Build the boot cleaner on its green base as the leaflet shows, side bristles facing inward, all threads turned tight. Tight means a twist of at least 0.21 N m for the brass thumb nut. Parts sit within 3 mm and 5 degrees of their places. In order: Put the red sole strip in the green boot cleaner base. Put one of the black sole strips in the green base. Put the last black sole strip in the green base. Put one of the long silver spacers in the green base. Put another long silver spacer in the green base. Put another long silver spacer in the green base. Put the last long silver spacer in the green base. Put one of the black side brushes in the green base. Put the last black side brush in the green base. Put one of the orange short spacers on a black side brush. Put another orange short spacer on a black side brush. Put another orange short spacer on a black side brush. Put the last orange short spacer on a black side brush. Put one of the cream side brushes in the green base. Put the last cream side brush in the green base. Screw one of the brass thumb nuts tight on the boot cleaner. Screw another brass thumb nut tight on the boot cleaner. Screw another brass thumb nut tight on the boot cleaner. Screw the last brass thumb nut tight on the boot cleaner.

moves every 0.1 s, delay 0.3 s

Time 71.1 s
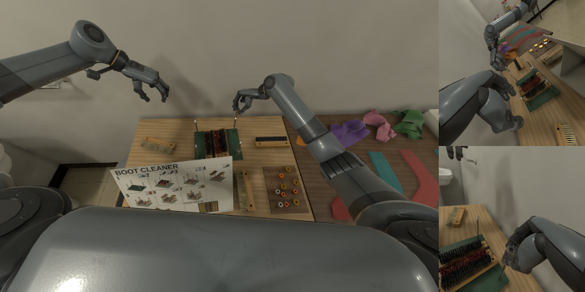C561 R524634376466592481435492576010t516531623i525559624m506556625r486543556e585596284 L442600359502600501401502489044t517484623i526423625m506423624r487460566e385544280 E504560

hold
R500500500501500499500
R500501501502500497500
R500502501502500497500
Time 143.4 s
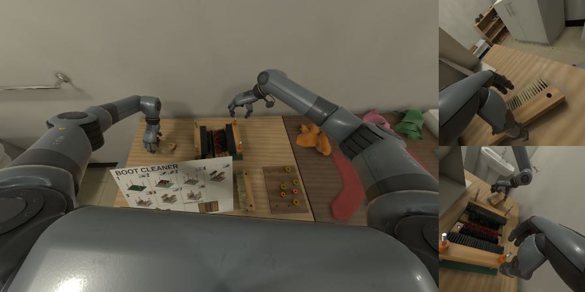C561 R528638370497600497402497519048t517514624i526579624m506579625r487541564e592578293 L418675354506599510527489596086t517505624i528402625m506402625r487460567e414577301 E504560

R531516460499494500500e529498468
R530518461499495500500e526496469
R531519461500495500500
R531520461500495500500
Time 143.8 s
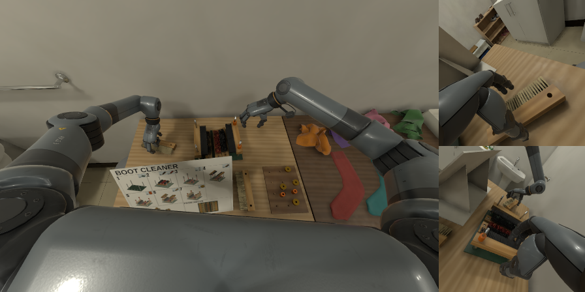C561 R541638353498600498400498508049t517514624i527579624m506579625r487540567e607577281 L418674354506599510527489596086t517505624i528402625m506402625r487460567e414577302 E504560

R531520461500495500500
R530519462500495499500
R530519462500495499500
R530520461500495499500
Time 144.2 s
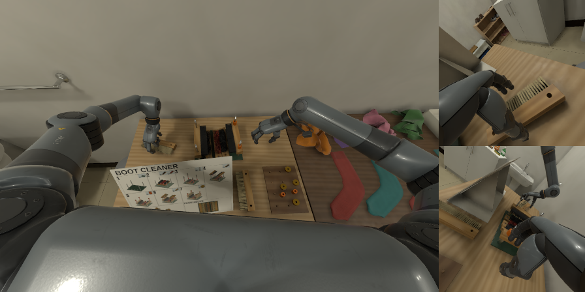C561 R554646336498600498400498501049t517514624i527579624m506579625r487540567e618576267 L418674354506599510527489596086t517505624i528402625m506402625r487460567e414577302 E504560

R530519461500496500500
R530519461500496500500e510485476
R530519462500495499500
R530520462500495499500
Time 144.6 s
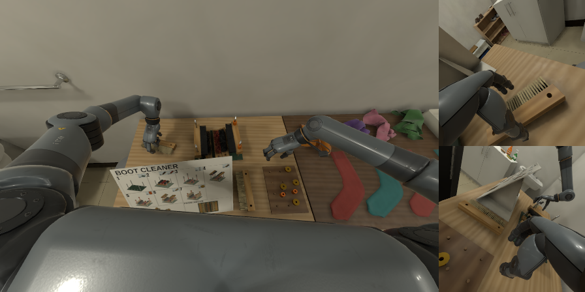C561 R567654319499600498400499494049t517514624i527579624m506579625r487540567e625572254 L418674354506599510527489596086t517505624i528402625m506402625r487460567e414577302 E504560

R529520462500495500500
R528521463500495500500
R525520468500495499500
R521518473500496499500
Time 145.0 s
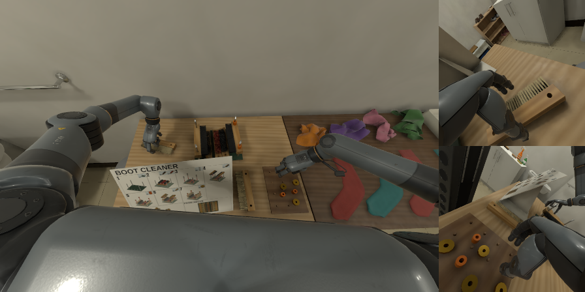C561 R580663303499600499401499487049t517514624i527579624m506579625r487540567e628566244 L418674354506599510527489596086t517505624i528402625m506402625r487460567e414577302 E504560

R513515482500497500500
R507511491500497500500
R502506497
hold
